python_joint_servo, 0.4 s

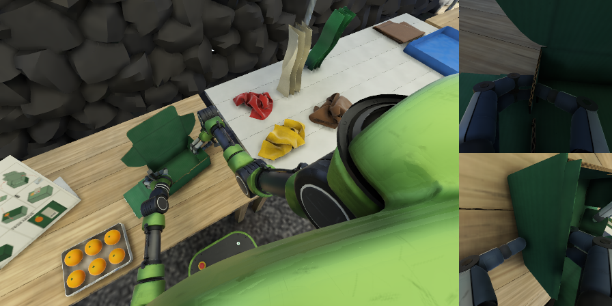R joints -1 22 68 -1 -86 -102, 590 -124 831, -11 61 -78, -22 75 62, 28, tips 0 -22 126, 12 24 129, -12 22 129. L joints -18 -10 92 28 -20 80, 574 113 842, 81 24 -54, 27 -96 -3, 0, tips 0 5 127, 12 -8 131, -12 -9 130. Torso joints 680. Base. Head -29 60. Camera 90 -32 1669, 43 -24 -87, -48 -88 0
right.servo_j([-0.025, 0.385, 1.183, -0.015, -1.509, -1.789])
right.gripper.move(0.028)
right.move_thumb(0.000, -0.022, 0.126)
right.move_index(0.012, 0.024, 0.129)
right.move_middle(-0.012, 0.022, 0.129)
left.servo_j([-0.313, -0.170, 1.608, 0.494, -0.355, 1.393])
left.gripper.move(0.000)
left.move_thumb(0.000, 0.005, 0.127)
left.move_index(0.012, -0.008, 0.131)
left.move_middle(-0.012, -0.009, 0.130)
torso.move(0.680)
base.move(0.000, 0.000, 0.000)
head.move(-0.500, 1.052)

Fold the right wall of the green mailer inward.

right.servo_j([-0.011, 0.402, 1.129, -0.002, -1.476, -1.803])
right.gripper.move(0.008)
right.move_thumb(0.000, -0.016, 0.125)
right.move_index(0.012, 0.018, 0.128)
right.move_middle(-0.012, 0.012, 0.127)
left.servo_j([-0.320, -0.169, 1.587, 0.515, -0.320, 1.360])
left.move_thumb(0.000, -0.010, 0.116)
left.move_index(0.012, 0.006, 0.122)
left.move_middle(-0.012, 0.008, 0.119)
